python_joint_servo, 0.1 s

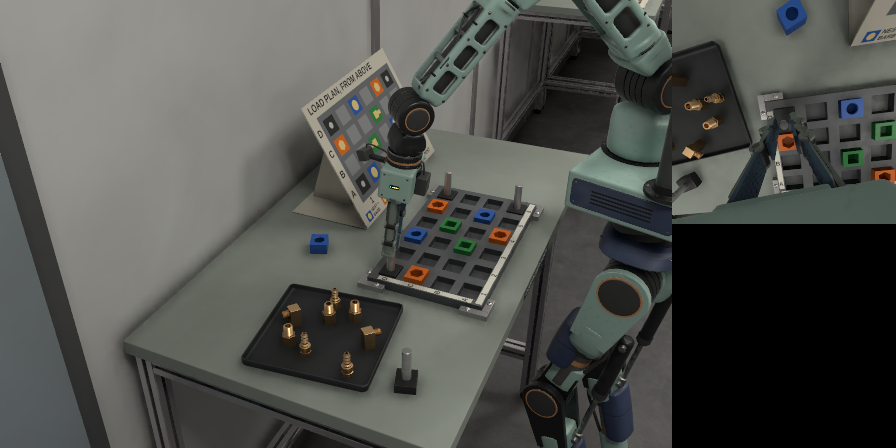R joints -67 38 -10 103 3 34 34, 314 436 87, 12 4 -99, 38 -92 1, 22. Torso joints 433. Base. Camera -430 1372 871, 59 -62 -53, -74 -67 -4
arm.servo_j([-1.171, 0.658, -0.175, 1.805, 0.051, 0.592, 0.600])
arm.gripper.move(0.022)
torso.move(0.433)
base.move(0.000, 0.000, 0.000)

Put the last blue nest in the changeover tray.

arm.servo_j([-1.165, 0.604, -0.181, 1.777, 0.041, 0.673, 0.594])
